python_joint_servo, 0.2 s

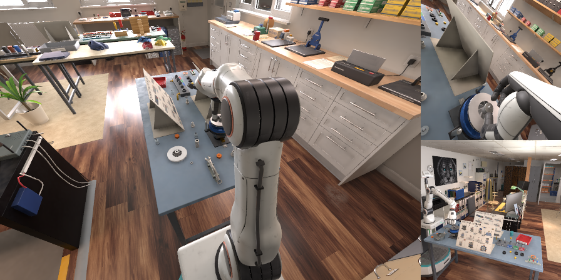R joints 10 15 99 -54 55 57, 658 -197 153, 0 -1 -100, 51 -86 1, 21, tips 24 37 155, 24 96 157, 8 62 106, -14 57 94, -30 56 84. Torso joints 460. Base. Head -22 45. Camera 17 125 689, 66 -27 -71, -37 -93 0
arm.servo_j([0.175, 0.255, 1.728, -0.939, 0.965, 0.992])
arm.gripper.move(0.021)
arm.move_thumb(0.024, 0.037, 0.155)
arm.move_index(0.024, 0.096, 0.157)
arm.move_middle(0.008, 0.062, 0.106)
arm.move_ring(-0.014, 0.057, 0.094)
arm.move_little(-0.030, 0.056, 0.084)
torso.move(0.460)
base.move(0.000, 0.000, 0.000)
head.move(-0.384, 0.782)

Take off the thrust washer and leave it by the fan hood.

arm.servo_j([0.174, 0.256, 1.737, -0.945, 0.956, 1.007])
arm.gripper.move(0.020)
arm.move_index(0.023, 0.095, 0.157)
arm.move_ring(-0.014, 0.057, 0.093)
arm.move_little(-0.031, 0.056, 0.084)
